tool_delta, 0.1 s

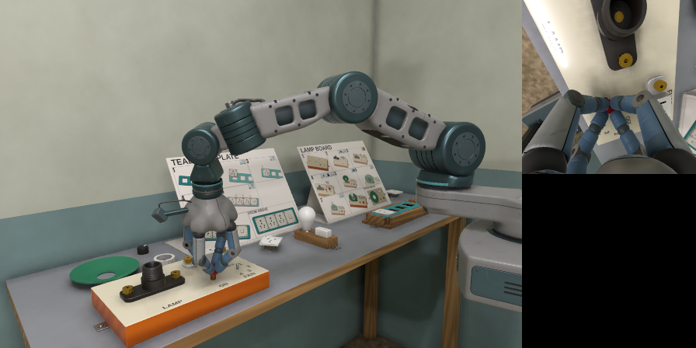R -108 301 720, -1 98 18, 33 -16 93, 10, tips 0 -13 154, 15 0 157, 0 16 156, -15 0 156. Base. Camera 374, 0 15 99, 100 2 0

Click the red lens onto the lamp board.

R499499503500500500490t500514492i473499483m500476486r526499484 B500500500
